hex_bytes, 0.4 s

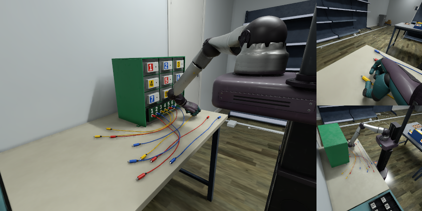R 239 398 1023, 19 86 48, 95 -3 -32, 12, tips 17 28 106, 17 66 108, 7 43 74, -10 40 66, -21 39 59. Base. Camera 418, -1 31 95, 100 3 0

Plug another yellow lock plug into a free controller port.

7AA8018CA7EB7F580DE0D800800800800800800800800800800800800800800800800800800
